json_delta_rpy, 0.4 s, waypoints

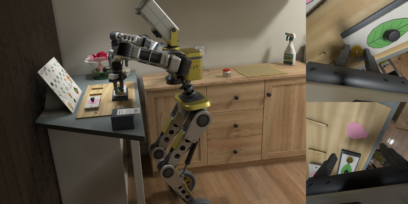R 317 -358 160, 0 0 -100, -93 -37 0, 110. L 359 -98 64, 0 0 -100, -78 -63 0, 37. Base. Camera 534 1754 645, -19 -92 -34, -97 23 -7

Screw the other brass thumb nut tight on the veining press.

{"right": {"position": {"x": -0.3, "y": 0.0, "z": -0.3}}, "left": {"position": {"x": 0.3, "y": 0.0, "z": -0.4}, "rotation": {"roll": 0.0, "pitch": 0.0, "yaw": 55.9}}}
